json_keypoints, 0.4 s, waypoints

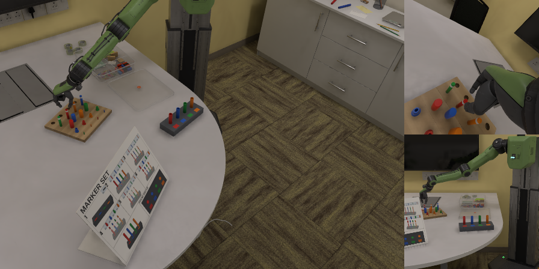R 452 -671 103, 0 0 -100, -13 -99 0, 15, tips 15 26 124, 15 68 125, 6 44 74, -10 40 66. Base. Camera 1829 -356 1247, -69 18 -70, 18 98 8
{"arm": {"points": [451.9, -671.0, 222.9, 454.2, -653.6, 103.0, 449.5, -688.1, 102.9], "thumb": [14.8, 25.9, 124.2], "index": [15.1, 67.6, 125.4], "middle": [6.2, 43.6, 74.1], "ring": [-10.1, 40.4, 66.2]}, "base": [0.0, 0.0, 0.000]}

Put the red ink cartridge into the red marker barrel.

{"arm": {"points": [452.2, -671.1, 200.9, 452.5, -658.8, 81.0, 451.2, -682.9, 80.9], "thumb": [14.8, 32.5, 124.2], "index": [15.2, 58.6, 125.6], "middle": [6.1, 43.8, 74.3], "ring": [-10.1, 40.0, 65.7]}}
